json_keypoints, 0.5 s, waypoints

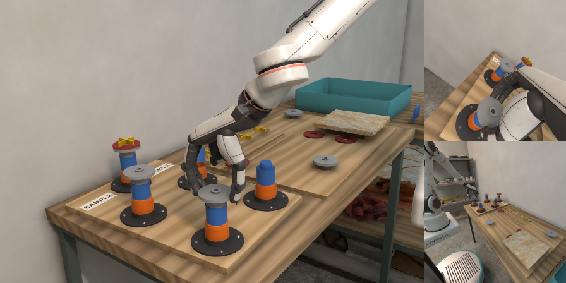R 548 358 962, 0 1 -100, 99 -11 0, 66, tips 21 21 177, 34 107 178, 9 109 177, -15 60 79, -31 59 72. Base. Camera 151 1050 1355, 47 -81 -34, -87 -49 -4
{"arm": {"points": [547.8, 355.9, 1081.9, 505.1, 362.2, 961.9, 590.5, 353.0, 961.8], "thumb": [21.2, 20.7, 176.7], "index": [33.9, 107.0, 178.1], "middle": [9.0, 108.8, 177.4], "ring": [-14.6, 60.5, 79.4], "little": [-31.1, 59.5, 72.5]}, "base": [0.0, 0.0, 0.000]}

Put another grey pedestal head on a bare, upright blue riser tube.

{"arm": {"points": [548.1, 355.5, 1100.1, 502.5, 361.6, 980.0, 594.3, 351.3, 980.2], "thumb": [21.3, 16.8, 176.8], "index": [33.9, 110.6, 178.3], "middle": [8.9, 112.7, 177.6], "ring": [-14.1, 60.3, 79.3], "little": [-30.0, 58.5, 73.1]}, "base": [-0.1, -0.1, 0.000]}
